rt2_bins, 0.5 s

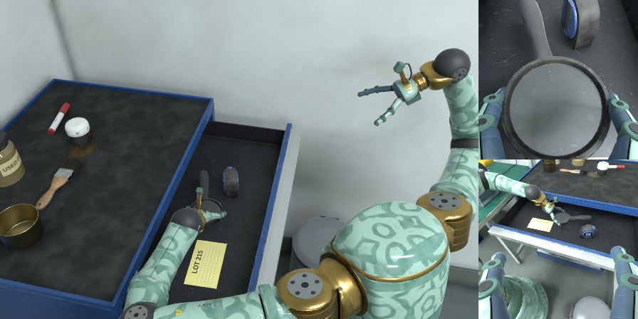R 302 -170 1090, 37 78 -50, 91 -41 4, 83, tips 0 -50 96, 0 49 97. L 470 143 797, 55 -55 -63, -71 -71 0, 77, tips 0 44 97, 0 -44 97. Camera -183 456 1609, 63 -40 -67, -53 -85 0

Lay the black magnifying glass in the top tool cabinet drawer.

0 128 128 128 128 128 128 0 128 128 128 128 128 128 128 127 95 127 129 128 65 128 128 128 128 128 128
